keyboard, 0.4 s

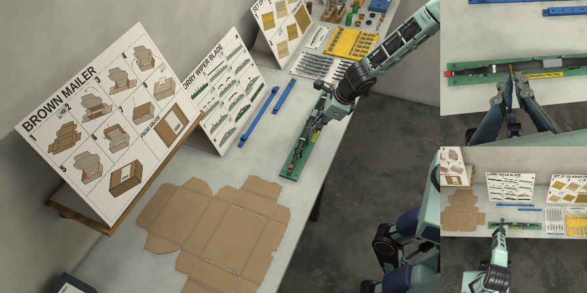R 264 967 973, -30 92 25, 30 -15 94, 7. Base. Camera 1926, -5 73 68, 100 7 0

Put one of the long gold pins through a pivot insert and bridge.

> d3 f6 s17 k2 e4 j5 x7
